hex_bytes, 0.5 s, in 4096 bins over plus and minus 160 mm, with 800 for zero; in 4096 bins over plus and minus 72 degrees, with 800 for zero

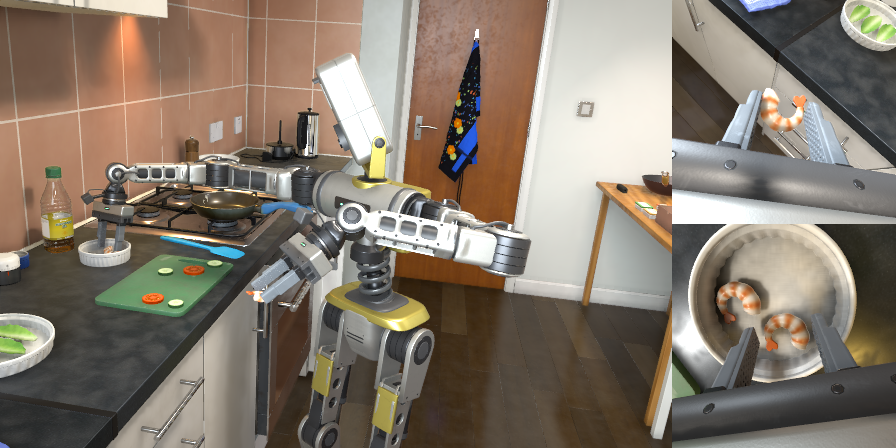R -619 585 1605, -8 98 -19, -91 0 41, 53. L -106 431 989, -75 56 -35, -43 0 90, 43. Base. Camera 618, 2 29 96, 100 -6 0

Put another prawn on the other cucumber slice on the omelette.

7DE8048887FD8037FF85B8008008008008008009F0800800800
